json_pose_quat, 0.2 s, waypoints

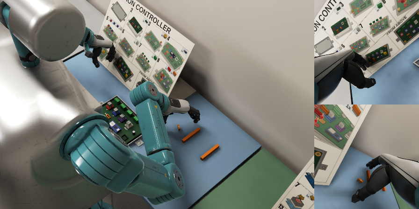R 450 -76 846, 7 -4 -100, 88 -47 9, 96, tips 15 -10 123, 21 102 125, 4 104 126. L 405 296 881, -6 2 -100, -100 -3 6, 40, tips 15 -19 124, 21 -74 125, 4 -74 125. Base. Camera -133 -614 1917, 42 47 -78, 76 -66 1
{"right": {"position": [0.450, -0.076, 0.846], "rotation": [0.038, 0.858, 0.511, 0.021], "gripper": 0.096, "thumb": [0.015, -0.010, 0.123], "index": [0.021, 0.102, 0.125], "middle": [0.004, 0.104, 0.126]}, "left": {"position": [0.405, 0.296, 0.881], "rotation": [0.013, 0.716, -0.697, -0.030], "gripper": 0.040, "thumb": [0.015, -0.019, 0.124], "index": [0.021, -0.074, 0.125], "middle": [0.004, -0.074, 0.125]}, "base": [0.000, 0.000, 0.000]}

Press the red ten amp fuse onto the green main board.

{"right": {"position": [0.450, -0.076, 0.845], "rotation": [0.036, 0.857, 0.514, 0.021], "gripper": 0.073, "thumb": [0.015, 0.005, 0.124], "index": [0.021, 0.092, 0.125], "middle": [0.004, 0.093, 0.126]}, "left": {"position": [0.406, 0.296, 0.881], "middle": [0.005, -0.074, 0.125]}}
